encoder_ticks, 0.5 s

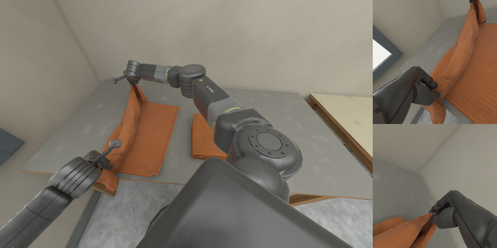R joints 86 35 -93 48 -133 41 -133, 751 -386 134, 26 -20 -95, 94 -19 30, 0, tips 15 40 124, 22 52 126, 3 47 125, -13 46 122, -28 49 109. L joints 59 20 -75 118 24 -96 89, 416 -24 79, 1 -18 -98, -100 -5 0, 0, tips 14 -38 125, 21 -51 126, 4 -51 126, -12 -47 122, -27 -49 109. Torso joints 288. Base. Head -50 48. Camera 65 -63 575, 40 -51 -76, -77 -64 3
3027,2443,993,2600,530,2510,538,0,15,40,124,22,52,126,3,47,125,-13,46,122,-28,49,109,2714,2273,1195,3386,2321,960,3056,0,14,-38,125,21,-51,126,4,-51,126,-12,-47,122,-27,-49,109,288,0,0,2048,1479,2593

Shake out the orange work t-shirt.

3021,2442,992,2597,524,2505,543,0,19,71,109,19,32,117,5,39,121,-13,47,122,-28,50,109,2710,2265,1188,3383,2315,952,3059,0,19,-70,110,19,-32,117,5,-42,121,-12,-47,122,-28,-49,109,288,0,0,2048,1480,2593
